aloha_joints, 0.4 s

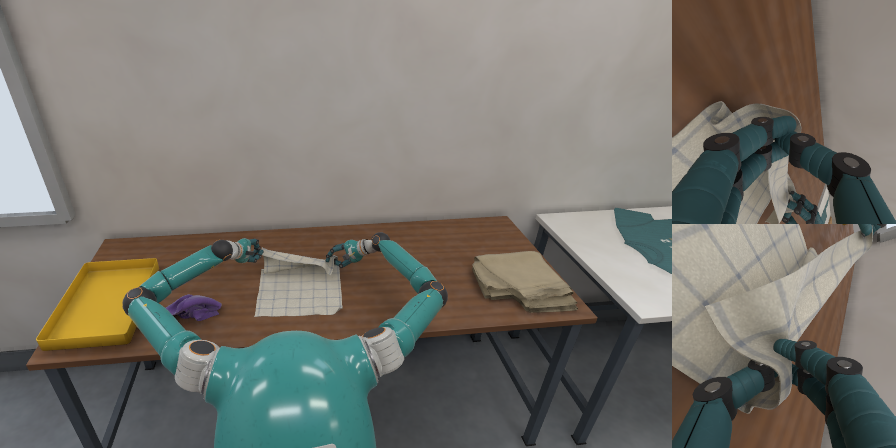R joints 93 69 -47 78 120 -52 -35, 698 -163 866, 38 76 -53, 41 38 83, 0, tips 0 -5 145, 12 0 146, -12 1 147. L joints 107 70 -60 100 -115 46 33, 713 114 916, 72 -44 -54, 46 -29 84, 0, tips 0 1 143, 12 2 144, -12 0 146. Torso joints 295. Base. Camera -694 -25 1877, 85 -10 -52, -11 -99 0
[1.868, 1.219, -1.048, 1.743, -2.015, 0.802, 0.579, 0.00, 0.000, 0.001, 0.143, 0.012, 0.002, 0.144, -0.012, 0.000, 0.146, 1.624, 1.207, -0.823, 1.364, 2.087, -0.904, -0.608, 0.00, 0.000, -0.005, 0.145, 0.012, 0.000, 0.146, -0.012, 0.001, 0.147, 0.295, 0.000, 0.000, 0.000]

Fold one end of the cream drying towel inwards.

[1.908, 1.183, -1.026, 1.648, -1.988, 0.793, 0.529, 0.00, 0.000, -0.019, 0.130, 0.012, 0.015, 0.135, -0.012, 0.017, 0.136, 1.666, 1.175, -0.827, 1.296, 2.077, -0.895, -0.525, 0.00, 0.000, 0.019, 0.129, 0.012, -0.019, 0.134, -0.012, -0.020, 0.135, 0.295, 0.000, 0.000, 0.000]
